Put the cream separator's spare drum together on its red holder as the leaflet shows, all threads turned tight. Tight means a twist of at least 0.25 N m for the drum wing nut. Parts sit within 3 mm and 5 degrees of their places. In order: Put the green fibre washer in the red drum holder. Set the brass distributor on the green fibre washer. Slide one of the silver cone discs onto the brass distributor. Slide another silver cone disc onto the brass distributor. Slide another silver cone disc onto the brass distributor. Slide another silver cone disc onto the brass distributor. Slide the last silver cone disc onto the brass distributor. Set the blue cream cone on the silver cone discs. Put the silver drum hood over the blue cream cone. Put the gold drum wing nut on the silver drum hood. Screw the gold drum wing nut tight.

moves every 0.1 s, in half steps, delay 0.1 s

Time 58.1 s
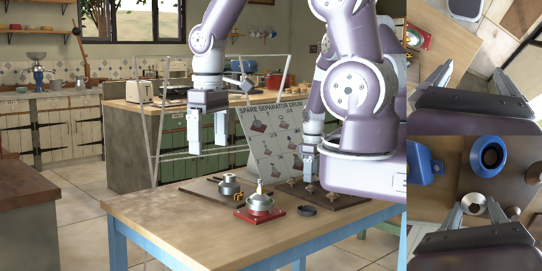C511 R595611615499600500446499416057e603495579 L503553481500600500445500416094e540443452

R502494498
R502478498
R499456496500500500490
R493432489
R485416479500498498500
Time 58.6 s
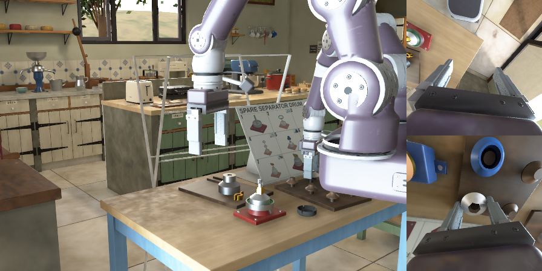C511 R595605615499600500446500416057e603487576 L503553481500600500445500416094e540443452

R470424457
R456440438
R445462426
R439480419498498500500
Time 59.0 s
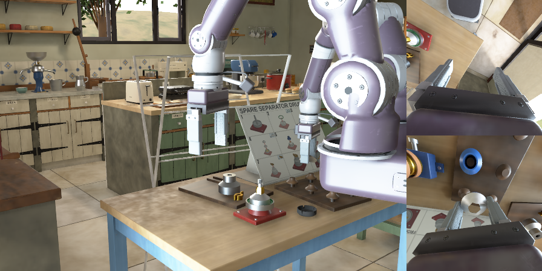C511 R589591607500600501446501416057e600476569 L503553481500600500445500416094e540443452

R439490417
R439492417
R439490417498498502500
R438490415
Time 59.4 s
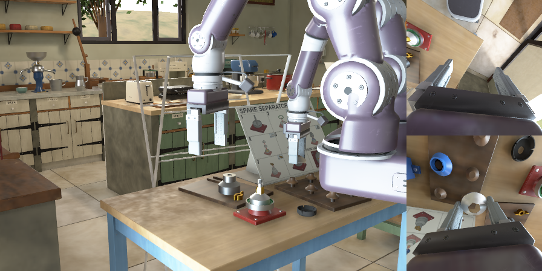C511 R575588590500600501447501415057e592470559 L503553481500600500445500416094e540443452

R438490415498498500500
R439492417
R437492418498498500500
R439492417
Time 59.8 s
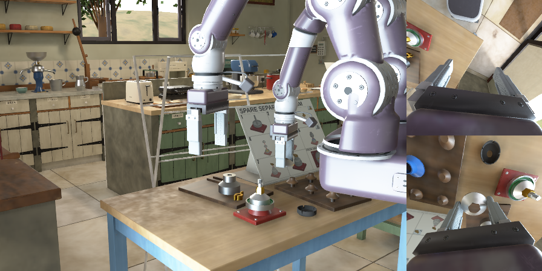C511 R560586570500600500449500414057e581467546 L503553481500600500445500416094e540443452

R439490417500498502500
R439490417
R444494422498498500500
R451500435
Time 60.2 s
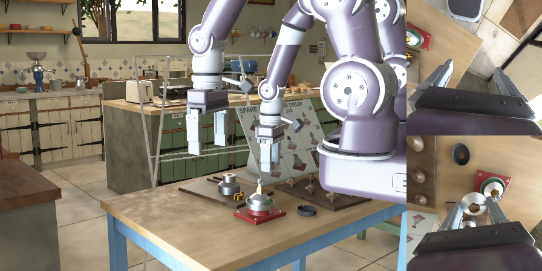C511 R547584555500600501450501414057e575465537 L503553481500600500445500416094e540443452

R468512458
R485520481
R496514493
hold
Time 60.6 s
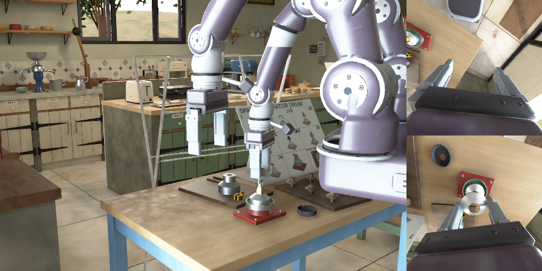C511 R540587545500600500450500413057e569468532 L503553481500600500445500416094e540443452

hold
hold
R502516500
R502534502
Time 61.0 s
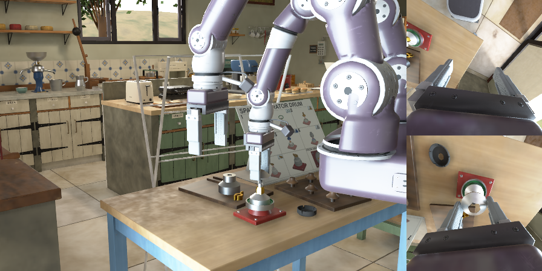C511 R540587545500600500450500413057e569468532 L503553481500600500445500416094e540443452

R502540502
R502540500
R503538497
R502534498
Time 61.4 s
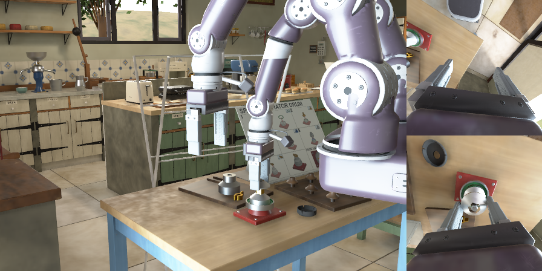C511 R540596546500600500450500413057e565475534 L503553481500600500445500416094e540443452

R502526500
R502518500
R502508500
R504502499500500500511
